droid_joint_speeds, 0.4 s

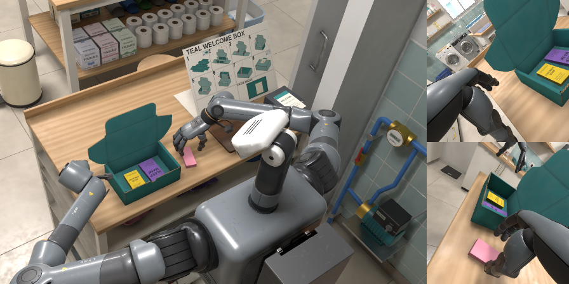R joints 43 63 -53 100 97 -52 -41, 566 -178 64, 1 1 -100, 28 96 1, 53, tips 17 12 124, 27 81 125, 6 82 125, -16 81 121. L joints 31 77 -48 122 48 -47 47, 559 221 124, 1 -8 -100, -96 28 -3, 96, tips 17 13 122, 29 -106 124, 6 -107 125, -18 -107 121. Torso joints 746. Base. Camera -357 536 1357, 51 -45 -73, -57 -81 10

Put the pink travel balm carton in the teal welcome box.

[-0.08, -0.13, -0.05, -0.15, -0.05, 0.07, -0.14, 0.45, 0.000, 0.000, 0.000, 0.000, 0.000, 0.000, 0.000, 0.000, 0.000, 0.000, 0.000, 0.000, 0.00, 0.00, 0.00, 0.00, 0.00, 0.00, 0.00, 0.00, 0.000, 0.000, 0.000, 0.000, 0.000, 0.000, 0.000, 0.000, 0.000, 0.000, 0.000, 0.000, 0.000, 0.000, 0.000, 0.000]
